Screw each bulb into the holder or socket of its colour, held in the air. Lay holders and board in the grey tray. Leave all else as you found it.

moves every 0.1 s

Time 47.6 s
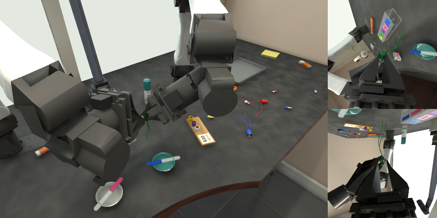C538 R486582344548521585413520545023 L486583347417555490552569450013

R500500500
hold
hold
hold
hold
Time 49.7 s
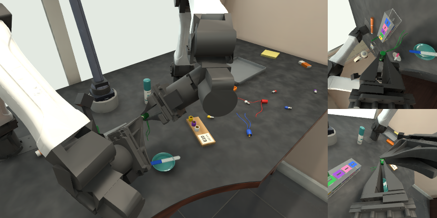C538 R486582345548521585577444470009 L486583347417555490552569450013

R501500500530514554500
R500500500529513553500
R500500500528512550500
R500501500519508534500
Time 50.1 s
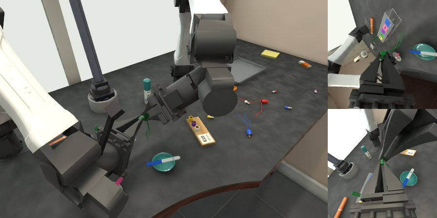C538 R486582345548521585583519448009 L486584347417555490552569450013

R500501500509504516500
hold
hold
R499501500499500501514
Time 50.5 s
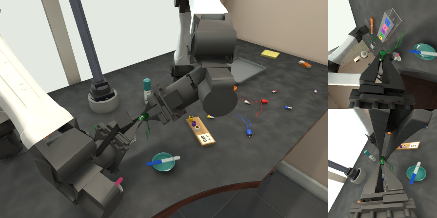C538 R486582345548520585578534448009 L486583347417555490552569450013

hold
hold
hold
R500501500498499497500
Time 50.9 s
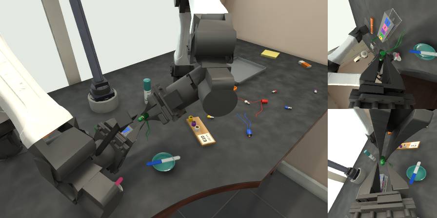C538 R486582345548521585578534447023 L486583347417555490552569450013

R500501500488495480500
R500501500477490460500
R500501501470487448500
R500501501468486444500
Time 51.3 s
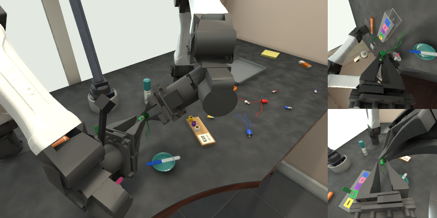C538 R486582345548522585587476456023 L486583347417555490552569450013

R500501500468485443500
R500501500467485442500
R500501500468485442500
R500501500468486443500
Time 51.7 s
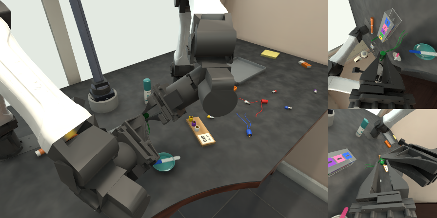C538 R486582345548521585546411496023 L486583347417555490552569450013

R501501499468486442500
R501500499468486443500
R501500500468485442500
R501499500468485442500
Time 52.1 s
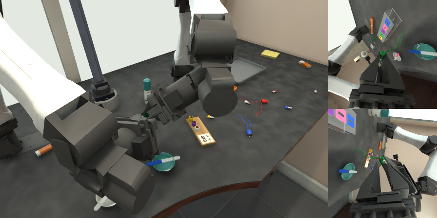C538 R486583345548521585471412538023 L486583347417555490552569450013

R501499500468485442500
R501499500468486442500
R501499500468486442500
R501499500469486444500
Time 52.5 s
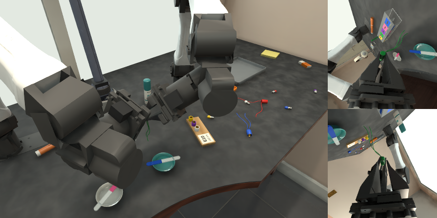C538 R486583344548521585418478552023 L486583347417555490552569450013

R500498500475489455500
R500498500483492468485
R500499501491495483500
R501499501496498493500
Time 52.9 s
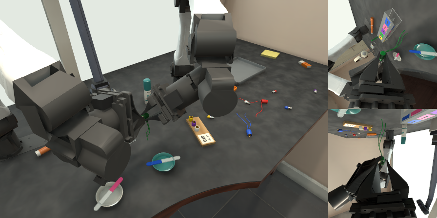C538 R487582344548521585413520544023 L486583347417555490552569450013

R500499500
hold
hold
hold
hold
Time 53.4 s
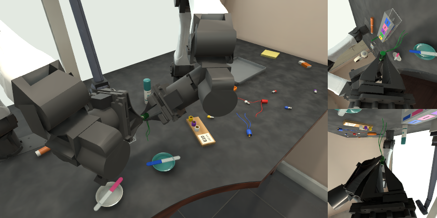C538 R487582344548521585413521544009 L486583347417555490552569450013

R500500500502501503500
R500501501511505520497
R500501501521509538500
R499501501528512550500
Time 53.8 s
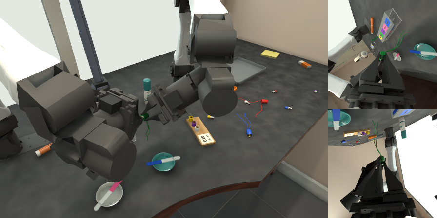C538 R487582344548521585416485552009 L486584347417555490552569450013

R499500501530513554500
R499500501531513555500
R499500501531513554500
R499500501531514555500
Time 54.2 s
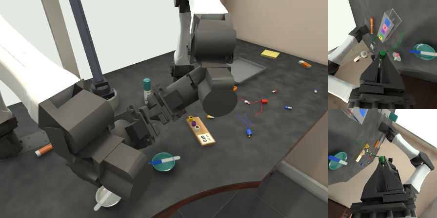C538 R486582345548521585460419543009 L486584347417555490552569450013

R499500501530513555500
R499499501530513555500
R499499501530513554500
R499499501531514555500
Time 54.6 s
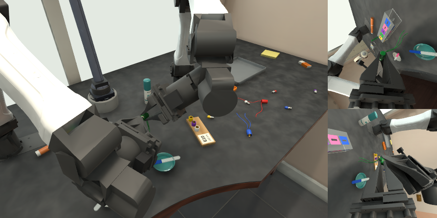C538 R486582345548521585530405507009 L486583347417555490552569450013

R500499501531514555500
R500499501531513554500
R500499500531513555500
R500499500531514555500
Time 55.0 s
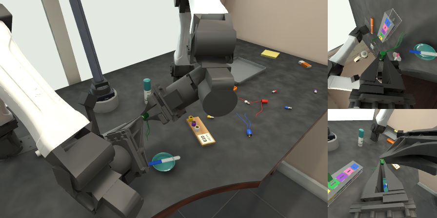C538 R486582345548521585581452466009 L486583347417555490552569450013

R500500500530514555500
R501500500531513554505
R501500500529512552500
R500500499520509536500
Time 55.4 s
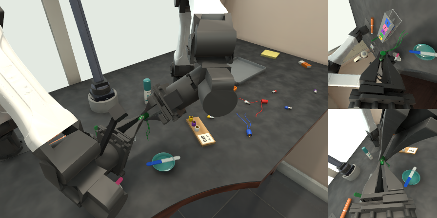C538 R486582345548521585582525448009 L486584347417555490552569451013

hold
hold
hold
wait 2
R500500500501500502514
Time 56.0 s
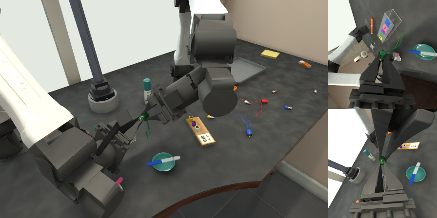C538 R486582345548521585579532447009 L486584347417555490552569450013

hold
hold
hold
R499500499
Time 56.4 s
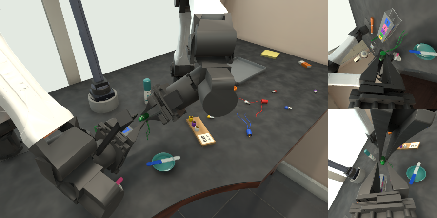C538 R486582345548522585578533447023 L486584347417555490552569450013

R498499496499500498500
R496498493497499495500
R495498491496498492500
R495498491496498493500
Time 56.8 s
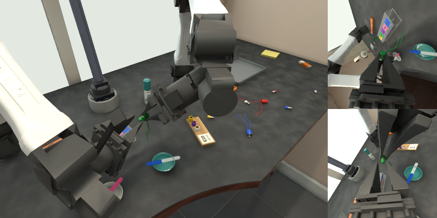C538 R484581342548521585581526448023 L486584347417555490552569450013

R497499494497499495500
hold
hold
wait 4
R495499491 L503494500500498499500
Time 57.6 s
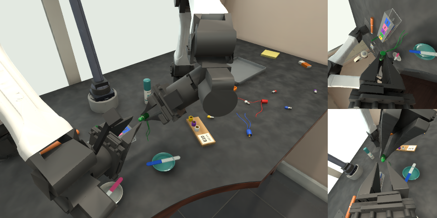C538 R484581341548521585582523448023 L486583347417555490552569450013

R491497485 L509487503501495498500
R492497487 L524485512503486495500
L540489521505477491500
L551492528506471489500
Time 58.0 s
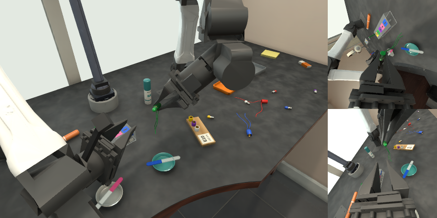C538 R481580337548521585582523448023 L497579352426562476567566466013

L555495531507468489500
L555497534507467490500
L555499536508467490500
L553500538508468491500
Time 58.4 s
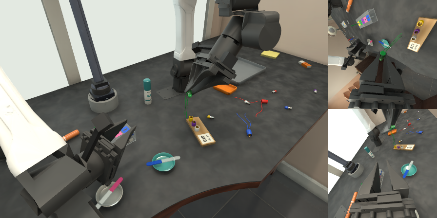C538 R481580337548521585582523448023 L518578365450574456582557504013

L551500540508468492500
L549499542508468493500
L546499542509468494500
L544499543509468494500
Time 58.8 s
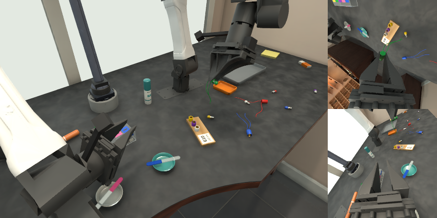C538 R481580337548521585582523448023 L536577380478583449577547543013

L542498543508469495500
L540498544508470496500
L540498545508469496500
L539498547509469496500
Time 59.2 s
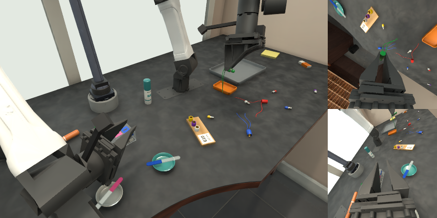C538 R481580337548521585582523448023 L552577397503589455557536574013

L538498550509468497500
L536498553509467497500
L534498554509466497500
L532498555509465498500
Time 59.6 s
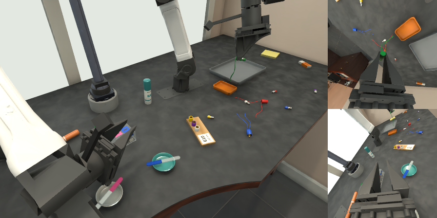C538 R481580337548521585582523448023 L566576416524593472520524595013

L532497556509465498500
L530498557509464498500
L529499559510464498500
L525502559510464499500
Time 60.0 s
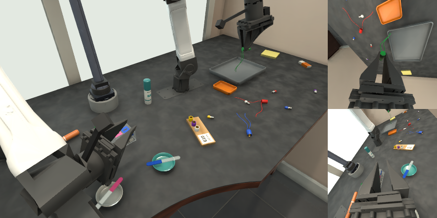C538 R481580337548521585582523448023 L578575438534594497476512596013

L523506558510464499500
L519515552509466499500
L515524545508471499500
L509527529505481500500
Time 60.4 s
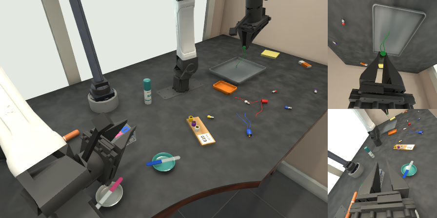C538 R481580337548521585582523448023 L585582456532592522439502579013

L505527515
L508530510
L514534512
L521536519
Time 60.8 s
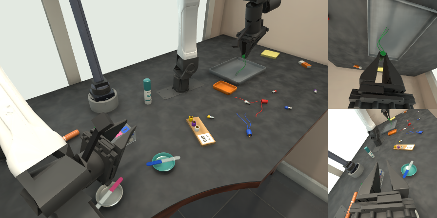C538 R481580337548521585582523448023 L589593461530592524436501577013

L525535523
L527533525
L526531524
L522526520
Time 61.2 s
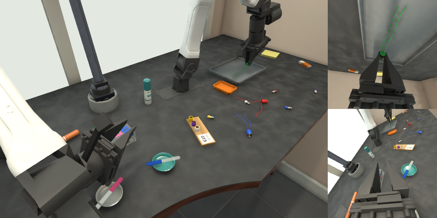C538 R481580337548521585582523448023 L599605470530592524436501576013

L516522515
L510516509
L505512504500500500510
L502507501
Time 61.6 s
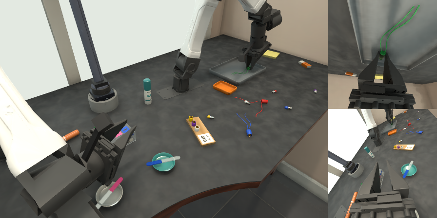C538 R481580337548521585582523448023 L602611473530592524436501576023

hold
hold
hold
hold
L501492500
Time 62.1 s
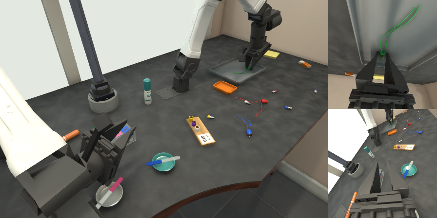C538 R481580337548521585582523448023 L602611473530592524436501576023

L502482498500501500500
L504468485499506501500
L507461469498512503500
L510470449497518506500
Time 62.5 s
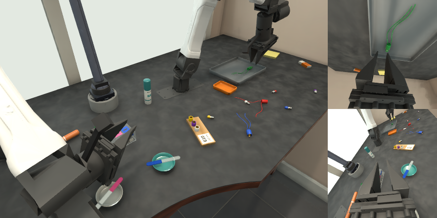C538 R481580337548521585582523448023 L604600466530593520443501582023

L512484436496523508500
L512496428496525509500
L512502425497526510500
L509505425498526510500
